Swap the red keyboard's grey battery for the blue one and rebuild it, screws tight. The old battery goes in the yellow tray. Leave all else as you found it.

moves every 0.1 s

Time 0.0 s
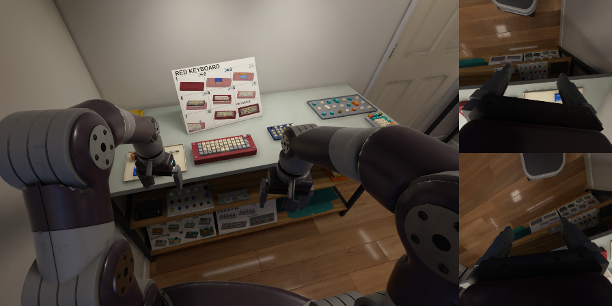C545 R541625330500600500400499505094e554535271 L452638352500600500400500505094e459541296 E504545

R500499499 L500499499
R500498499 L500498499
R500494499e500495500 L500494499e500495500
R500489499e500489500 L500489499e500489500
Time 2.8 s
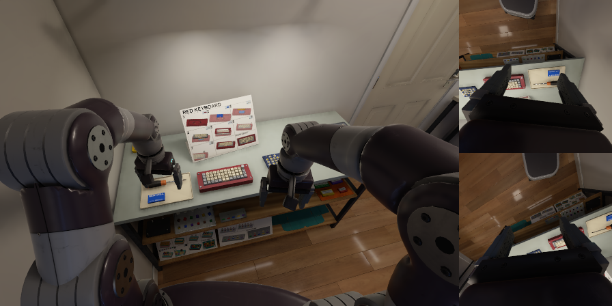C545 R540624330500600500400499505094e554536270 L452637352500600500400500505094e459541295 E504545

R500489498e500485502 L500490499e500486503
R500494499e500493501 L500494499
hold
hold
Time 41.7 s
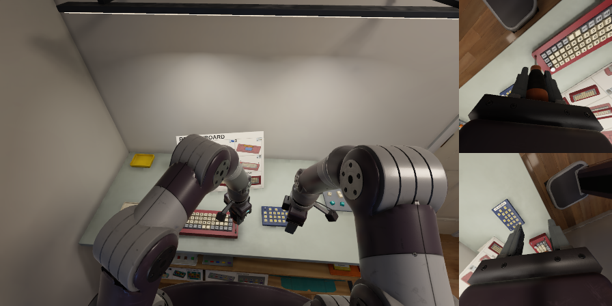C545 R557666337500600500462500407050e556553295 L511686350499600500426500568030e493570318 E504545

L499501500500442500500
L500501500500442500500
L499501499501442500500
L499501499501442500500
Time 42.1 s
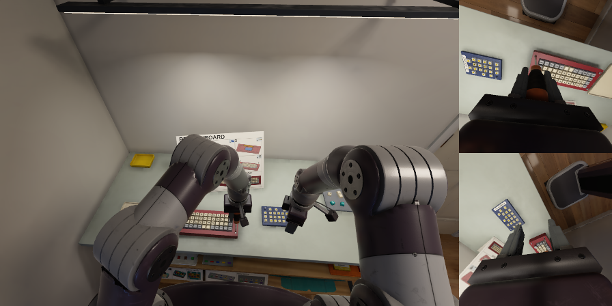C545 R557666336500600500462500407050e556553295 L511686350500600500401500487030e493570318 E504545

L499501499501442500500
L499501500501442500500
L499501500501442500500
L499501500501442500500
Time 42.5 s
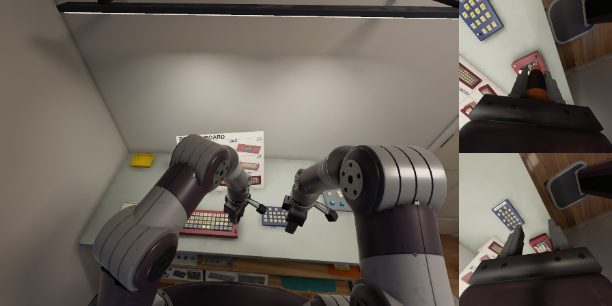C545 R557666337500600500462500407050e556553295 L511686350500600500446499416030e493570318 E504545

L499501499501442500500
L498501499501442500500
L498501499501442500500
L499501499501442500500
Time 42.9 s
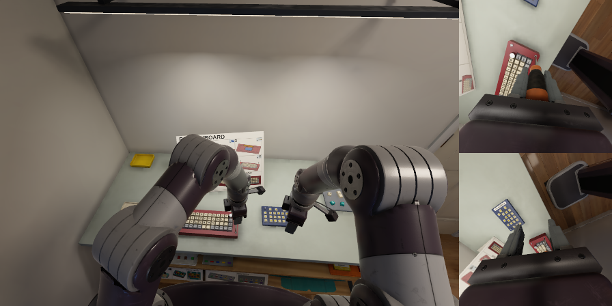C545 R557666337500600500462500407050e556553295 L511686350500600500530500405030e493570318 E504545

L499501499500446500500
L499501499500466500500
L499501499500487500500
hold
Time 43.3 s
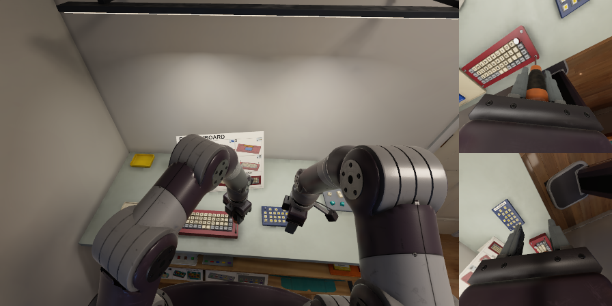C545 R557666336500600500462500407050e557553295 L511686350500600500573500432030e493570318 E504545

hold
L499497499
L499493499501504500500
L500493499501524500500
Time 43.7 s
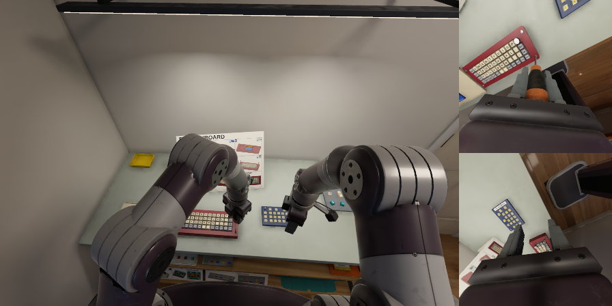C545 R557666336500600500462500407050e556553295 L511685350500600500572500430030e492569317 E504545

L500496499500545500500
L500499499500555500500
L500499499500557500500
L499499499500557500500
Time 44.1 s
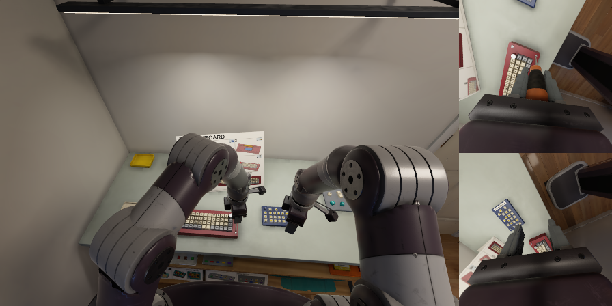C545 R557666336500600500462500407050e556553295 L511684350500600500503500400030e492569317 E504545

L499499499500557500500
L499499498500557500500
L500499498500557500500
L500499499500557500500
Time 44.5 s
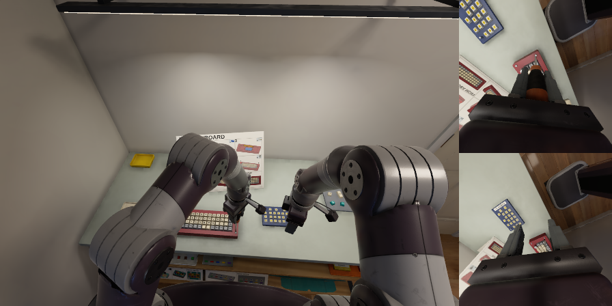C545 R557666336500600500462500407050e557553295 L511684350500600500425500434030e492569316 E504545

L500499499500557500500
L499499499500557500500
L499499498500557500500
L499499498500557500500
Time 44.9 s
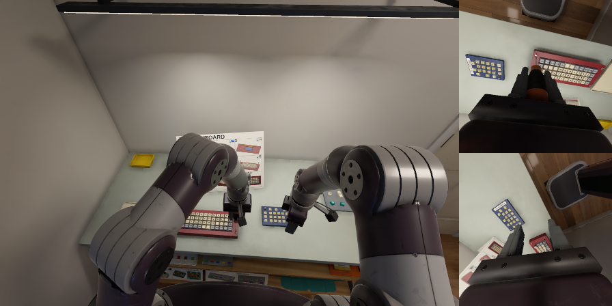C545 R557666336500600500462500407050e556553295 L511684350500600500401500515030e492569316 E504545

L499499499500557501500
L499499499500557501500
L499499499500557500500
L499499499500557500500
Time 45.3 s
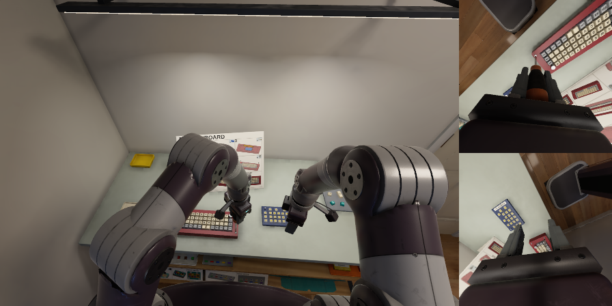C545 R557666336500600500462500407050e556553295 L511684350500600500448500585030e492569316 E504545

L499499499500557500500
L499499499500557500500
L499499499500556500500
L499499499500557500500
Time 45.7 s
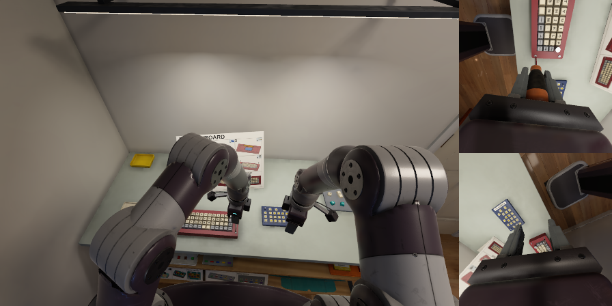C545 R557666336500600500462500407050e556553295 L511684350500600500531500595030e492569316 E504545

L499500499500553500500
L499504499500533500500
L499507499500507500500
L499504499500477499500
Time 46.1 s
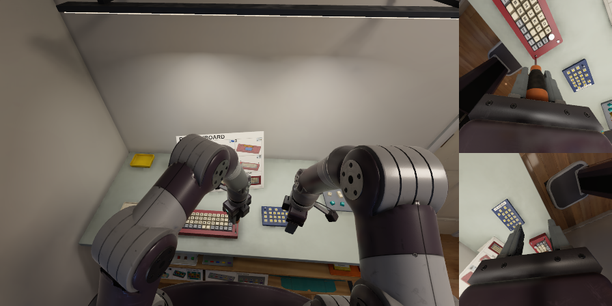C545 R557666336500600500462500407050e556553295 L511686350500600500572500569031e493570317 E504545

L499501499500454500500
L500501499500444500500
L500501499500443500500
L500501499501442500500
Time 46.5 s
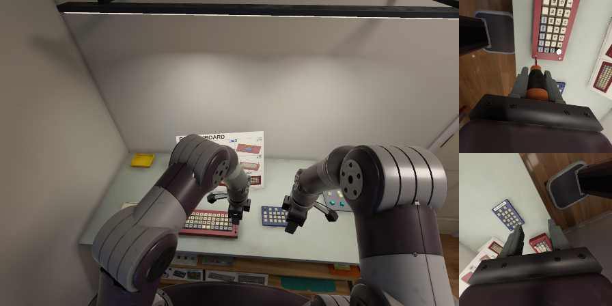C545 R557666337500600500462500407050e556553295 L511686350500600500504500600030e493570318 E504545

L500501499501442500500
L500501499500442500500
L499501500500442499500
L499501499501442499500
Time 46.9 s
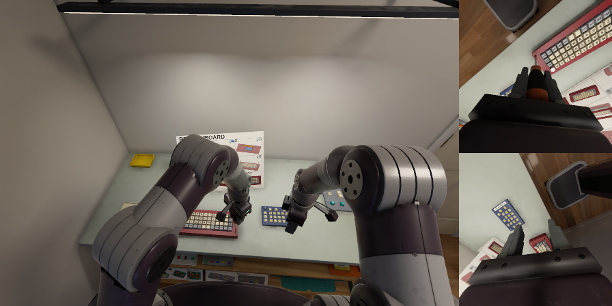C545 R557666337500600500462500407050e556553295 L511686350500600500426500568030e493570318 E504545

L500501499501442500500
L500501500500442500500
L499501500500442500500
L499501500501442500500
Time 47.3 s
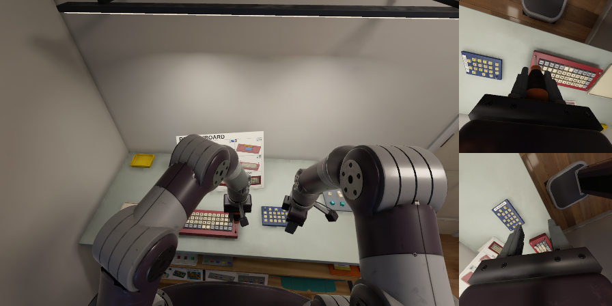C545 R557666337500600500462500407050e556553295 L511686350500600499401500487030e493570318 E504545

L499501499501442500500
L499501499501442500500
L499501500501442500500
L499501500501442500500
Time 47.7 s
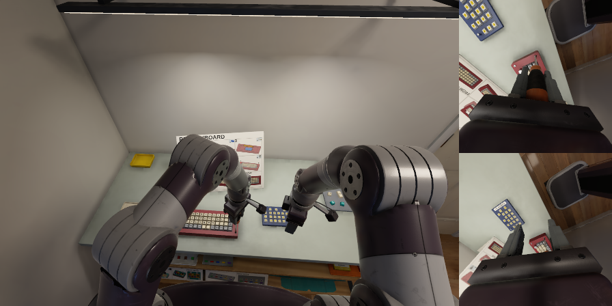C545 R557666337500600500462500407050e556553295 L511686350500600500446500416030e493570318 E504545

L499501500501442500500
L499501500501442500500
L499501499501442500500
L498501499501442500500
